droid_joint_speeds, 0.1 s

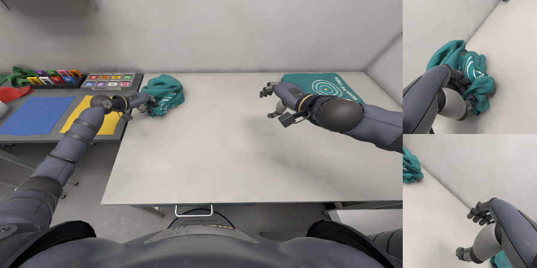R joints 82 79 -91 137 27 -46 68, 498 -233 1002, 40 12 -91, 87 24 42, 61, tips 15 9 124, 21 85 126, 4 85 125, -13 85 122, -28 87 110. L joints 28 41 -25 88 72 -48 -30, 622 239 847, 26 -21 -94, -72 61 -33, 7, tips 17 -46 117, 20 -67 124, 4 -68 123, -13 -71 122, -28 -72 109. Torso joints 676. Base. Head 0 56. Camera 121 -1 1376, 56 0 -83, 0 -100 0

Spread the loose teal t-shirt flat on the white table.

[0.00, 0.00, 0.00, -0.01, 0.00, 0.00, 0.00, 0.36, 0.000, 0.000, 0.000, 0.000, 0.000, 0.000, 0.000, 0.000, 0.000, 0.000, 0.000, 0.000, 0.000, 0.000, 0.000, 0.11, -0.03, -0.06, -0.09, -0.03, -0.14, 0.08, 1.00, -0.006, 0.031, 0.019, 0.000, -0.015, 0.002, 0.000, 0.000, 0.000, 0.000, 0.011, 0.000, 0.000, 0.010, 0.000, 0.000, 0.000, 0.000, 0.00, 0.00, 0.00]
